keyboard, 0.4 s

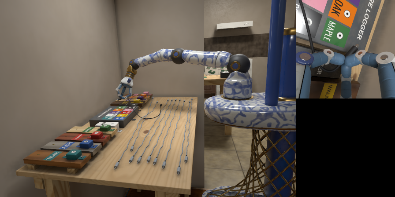R -198 302 1326, -39 84 -38, -90 -25 36, 2, tips 0 -10 132, 6 3 129, -8 6 133. Base. Camera 395, -1 23 97, 100 6 0

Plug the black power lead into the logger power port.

> d3 r7 s4 i4 q3 x2
